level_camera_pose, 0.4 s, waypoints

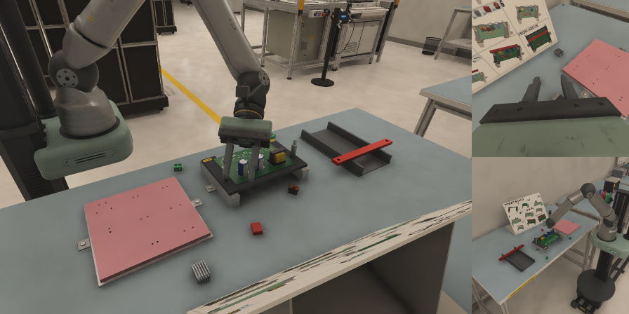R 15 355 458, -15 58 -80, -98 1 19, 42. Base. Camera 460, 1 56 83, 100 -2 0
R504589365485558420402501519042 B500500500

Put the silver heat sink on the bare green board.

R498590355451568446426501568042
